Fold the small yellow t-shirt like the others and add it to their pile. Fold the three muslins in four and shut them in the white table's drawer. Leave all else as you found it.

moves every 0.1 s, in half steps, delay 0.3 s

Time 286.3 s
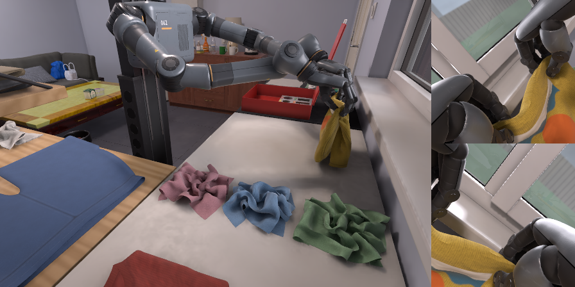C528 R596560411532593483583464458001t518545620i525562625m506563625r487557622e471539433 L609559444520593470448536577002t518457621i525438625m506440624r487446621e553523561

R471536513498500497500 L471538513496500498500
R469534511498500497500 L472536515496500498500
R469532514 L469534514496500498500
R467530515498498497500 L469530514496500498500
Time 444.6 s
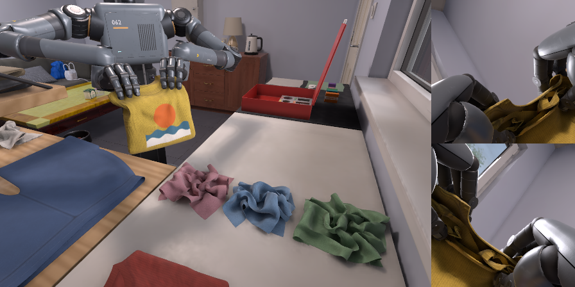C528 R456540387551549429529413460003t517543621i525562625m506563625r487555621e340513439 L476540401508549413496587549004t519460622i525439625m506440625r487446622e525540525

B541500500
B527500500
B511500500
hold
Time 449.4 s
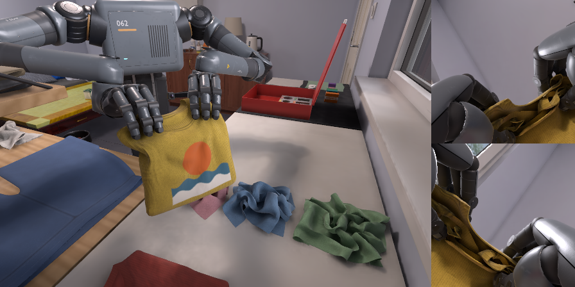C528 R478541338551550430529413460003t517543621i525562625m506563625r487555621e361513393 L499541352508550414495587549004t519460622i525439625m506440625r487446622e546540480

hold
hold
hold
hold
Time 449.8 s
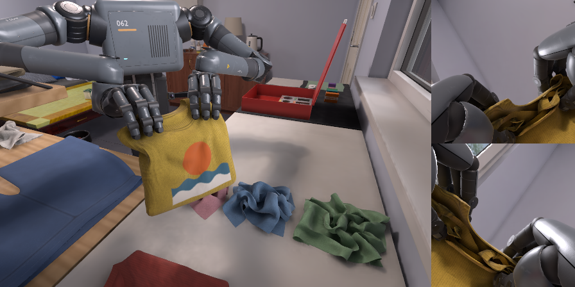C528 R478541338551550430529413460003t517543621i525562625m506563625r487555621e361513393 L499541352508550414495587549004t519460622i525439625m506440625r487446622e546540480

hold
hold
hold
hold
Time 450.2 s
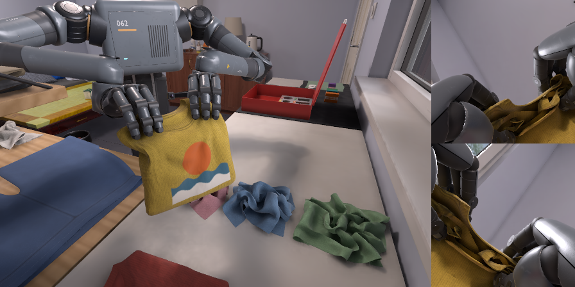C528 R478541338551550430529413460003t517543621i525562625m506563625r487555621e361513393 L499541352508550414495587549004t518460622i525439625m506440625r487446622e546540480

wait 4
Re495524508
R501500502e487550517
Re488564523
Re490566527
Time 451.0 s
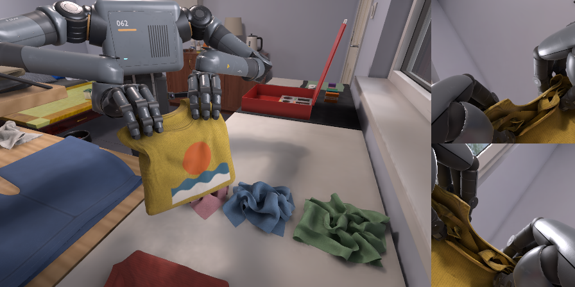C528 R478541338551550430529413460003t517543621i525562625m506563625r487555621e360515394 L499541352508550414495587549004t519460622i525439625m506440625r487446622e546540480

Re494568529
Re499568533
R500500500e503568536
R500500500500500500500e508568537
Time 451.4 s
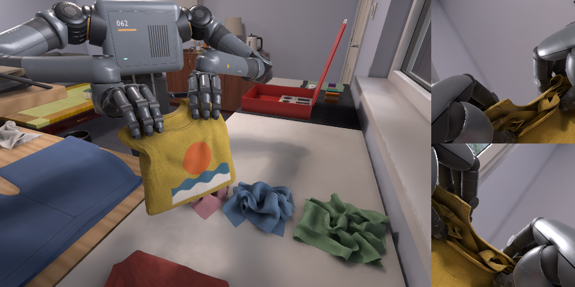C528 R478541339551550430529413460003t517543621i525562625m506563625r487555621e358529399 L499541352508550414495587550004t518460622i525439625m506440625r487446622e546540480

Re509552530
hold
hold
hold
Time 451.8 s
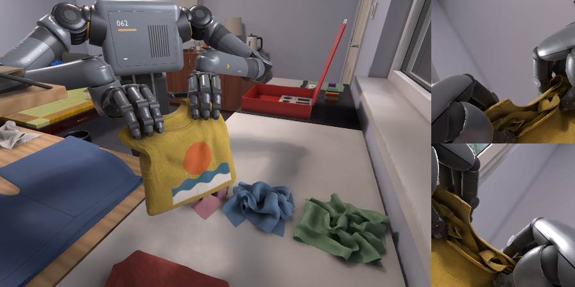C528 R478541338551550430529413459003t517543621i525562625m506563625r487555621e359543406 L499541352508550414495587550004t518460622i525439625m506440625r487446622e546540480

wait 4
R500500500 L500500500
R500510500e501514502 L500510500e500510500
R500526500e501530502 L500526500e500526500
R500538500e500540500 L500540500e500540500
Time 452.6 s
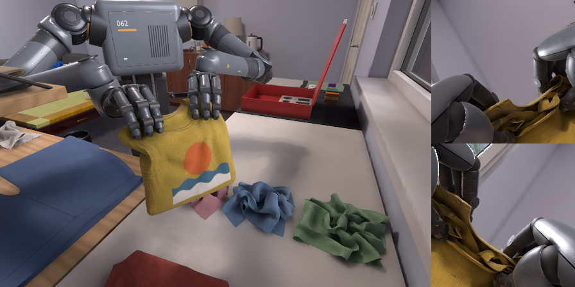C528 R478541338551550430529413460003t517543621i525562625m506563625r487555621e360543407 L499541352508550414495587549004t518460622i525439625m506440625r487446622e546540480

R500540500e500542500 L500542500e500542500
R500532500e500536500 L500532500e500534500
R500518500e500520500 L498516501e500518500
hold
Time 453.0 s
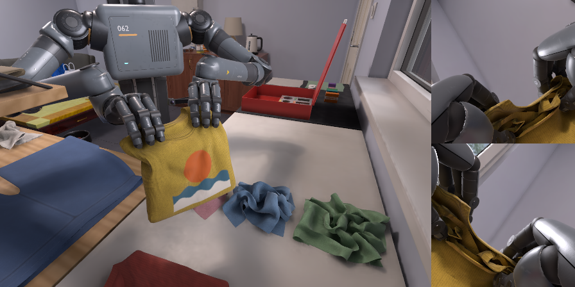C528 R478548338551550430529413460003t517543621i525562625m506563625r487555621e360551407 L499548352508550414495587550004t518460622i525439625m506440625r487446622e546548480

hold
L501500502
hold
hold
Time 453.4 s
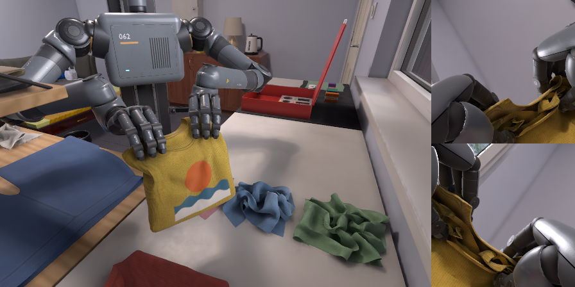C528 R478551338551550430529413460003t517543621i525562625m506563625r487555621e360553407 L499551352508550414495587549004t518460622i525439625m506440625r487446622e546550480

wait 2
R501498486500496500500 L498500489500496500500
R503500470500492500500 L497500476500494500500
R504502460500492500500 L494500471500492500500
R504502460502490499500 L495500473500492500500
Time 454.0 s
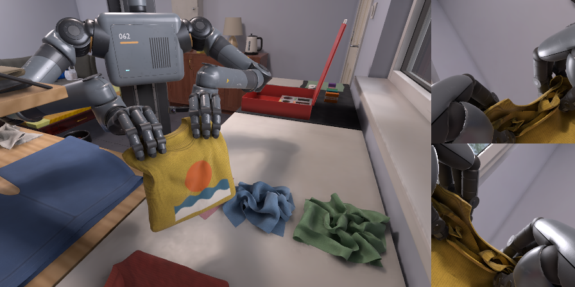C528 R478551338551550430529413460003t517543621i525562625m506563625r487555621e360553407 L499551351508550414495587549004t518460622i525439625m506440625r487446622e546550479

R503500463502490499500 L496500474500492500500
R504498465500490500500 L497500476500492500500
R504500465500490500500e506472480 L496498474500492500500
R503500466500492500500e505468478 L497500476500492500500
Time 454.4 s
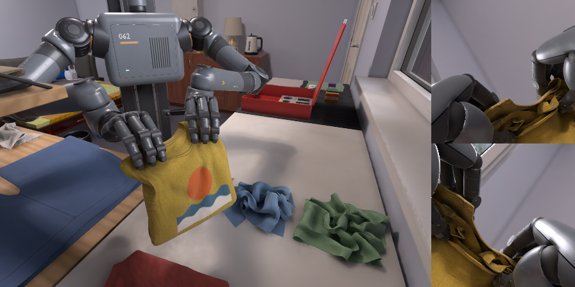C528 R479551330556550434532413461003t517543621i525562625m506563625r487555621e361549403 L498551345513550414492587549004t518460622i525439625m506440625r487446622e541551473

R501500478e503480486 L496500486
R500500493500498500500e502494496
R500498500
hold
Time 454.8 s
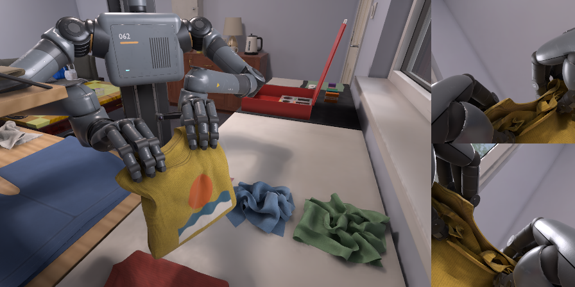C528 R480551322560550438534413464003t517543621i525562625m506562625r487555621e362543399 L498551340518550415489587549004t518460622i525439625m506440625r487446622e538552468

hold
hold
hold
hold
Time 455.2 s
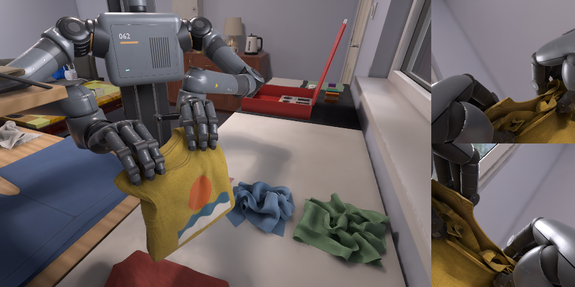C528 R480551322560550438535414464003t517543621i525562625m506562625r487555621e362543399 L497551340518550415489587549004t518460622i525439625m506440625r487446622e538552468

hold
hold
hold
hold
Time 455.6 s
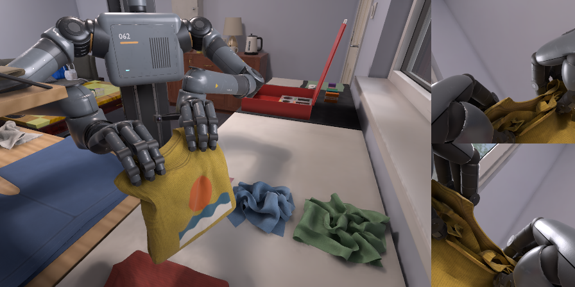C528 R480551322560550438535414464003t517543621i525562625m506562625r487555621e362543399 L497551340518550415489587549004t518460622i525439625m506440625r487446622e538552468

R502500485500496500500e505492492 L498500489500496500500
R505500469497492499500e512482486 L496500477500494500500
R505500462497492499500 L493500469499492498500
R503500463500492500500 L494498471499492498500
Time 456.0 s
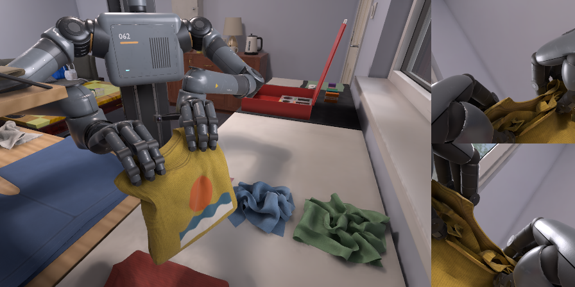C528 R481551322561550439535414464003t517543621i525562625m506562625r487555621e363543399 L498551340519550415489587549004t518460622i525439625m506440625r487446622e537552467

R504498465500490500500e520486486 L493500474500492500500
R505496462500490500500 L493498474500492500500
R506488456497492499500 L492500472500492500500
R500502500500502500500 L503504501500502500500
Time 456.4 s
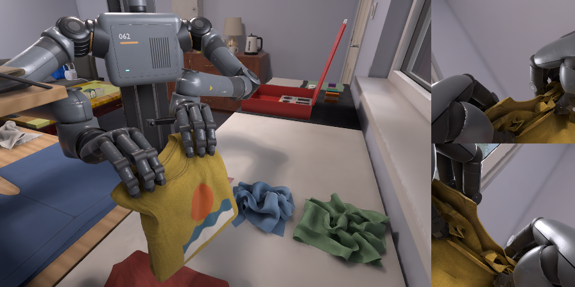C528 R482552314565550443537414466003t517542621i525562625m506562625r487555621e366540396 L497551333524550417486587548004t518460622i525439625m506440625r487446622e531552461

hold
R501502521500502500500
hold
hold
